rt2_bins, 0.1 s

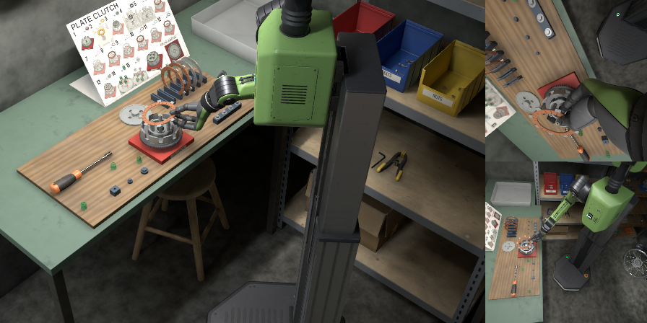R 364 -318 988, 95 -21 -21, -21 3 -98, 0, tips 16 40 124, 25 52 126, 6 53 125, -10 43 56. Base. Camera 166 1281 2317, -1 -73 -69, -100 -2 4

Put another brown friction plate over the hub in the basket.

0 127 129 128 127 130 128 255 128 128 128 128 128 128 128 128 128 128 128 128 128 128 128
